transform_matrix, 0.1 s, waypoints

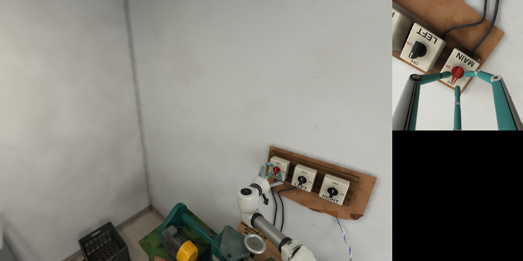R 949 -216 1441, 85 -52 0, 52 85 -3, 39, tips 0 -26 199, 22 13 200, -23 13 200. Base. Camera 79 15 1983, 91 20 -36, 22 -98 0
matrix: -0.019 0.521 0.853 0.949 -0.027 0.853 -0.521 -0.216 -0.999 -0.033 -0.002 1.441; gripper: 0.039; thumb: 0.000 -0.026 0.199; index: 0.022 0.013 0.200; middle: -0.023 0.013 0.200
base: 0.000 0.000 0.000

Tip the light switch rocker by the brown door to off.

matrix: -0.014 0.522 0.853 0.928 -0.018 0.853 -0.522 -0.204 -1.000 -0.023 -0.003 1.439; index: 0.023 0.013 0.200; middle: -0.023 0.013 0.199
